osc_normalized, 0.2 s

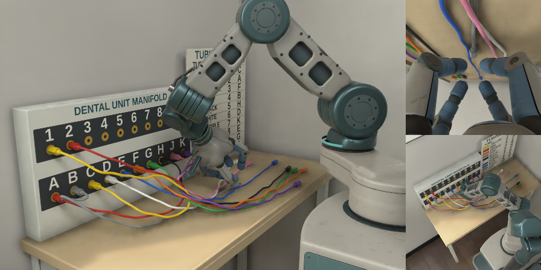R 478 -132 877, -7 -71 -70, 66 -56 50, 32, tips 0 -25 158, 26 0 157, 0 26 157, -26 0 157. Camera -70 745 1212, 58 -79 -23, -81 -59 -1

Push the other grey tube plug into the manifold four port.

[0.004, 0.011, -0.013, 0.000, 0.000, 0.000, 0.67, 0.000, 0.035, 0.003, -0.038, 0.000, 0.001, 0.000, -0.038, 0.000, 0.030, 0.000, -0.003]
